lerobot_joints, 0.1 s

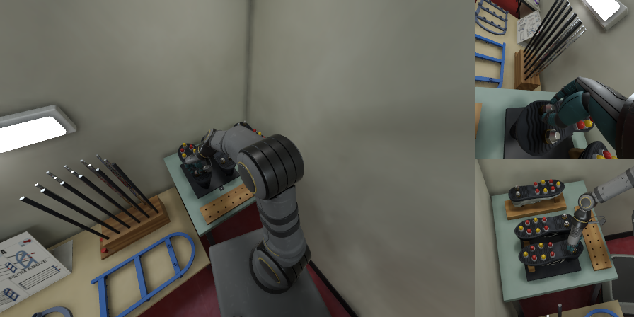R joints -23 15 -12 112 52 39 -86, 464 174 940, 1 -1 -100, 49 87 0, 13, tips 13 21 105, 13 57 106, 5 36 62. Torso joints 520. Base. Camera 14 134 1490, 63 -21 -75, -32 -95 0
{"j1.pos": -22.9, "j2.pos": 15.0, "j3.pos": -12.1, "j4.pos": 111.7, "j5.pos": 51.7, "j6.pos": 38.8, "j7.pos": -86.0, "grip.pos": 16, "thumb_x.pos": 12.8, "thumb_y.pos": 21.0, "thumb_z.pos": 104.6, "index_x.pos": 13.1, "index_y.pos": 57.3, "index_z.pos": 105.6, "middle_x.pos": 5.2, "middle_y.pos": 36.4, "middle_z.pos": 62.2, "t1.pos": 520.0, "forward.pos": 0.0, "left.pos": 0.0, "turn_left.pos": 0.0}

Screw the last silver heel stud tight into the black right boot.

{"j1.pos": -18.7, "j2.pos": 27.0, "j3.pos": -11.7, "j4.pos": 94.9, "j5.pos": 47.6, "j6.pos": 65.1, "j7.pos": -109.4, "grip.pos": 16, "thumb_x.pos": 12.6, "thumb_y.pos": 21.2, "thumb_z.pos": 104.6, "index_x.pos": 13.3, "index_y.pos": 57.1, "index_z.pos": 105.6, "middle_x.pos": 5.1, "middle_y.pos": 36.3, "middle_z.pos": 62.0, "t1.pos": 520.3, "forward.pos": 0.0, "left.pos": 0.0, "turn_left.pos": 0.0}
